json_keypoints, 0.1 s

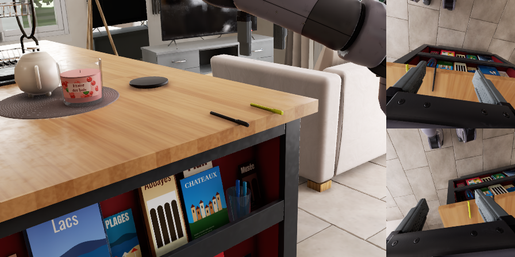R 337 -52 1144, 0 0 -100, 0 100 0, 94. L 387 218 1102, 0 0 -100, 0 100 0, 94. Camera -361 941 1272, 78 -54 -33, -59 -81 -5
{"right": {"points": [337.5, -51.7, 1264.1, 337.5, -108.7, 1144.1, 337.5, 5.3, 1144.1]}, "left": {"points": [387.0, 218.6, 1222.0, 386.9, 275.4, 1101.9, 387.1, 161.4, 1102.0]}}

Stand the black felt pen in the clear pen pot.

{}
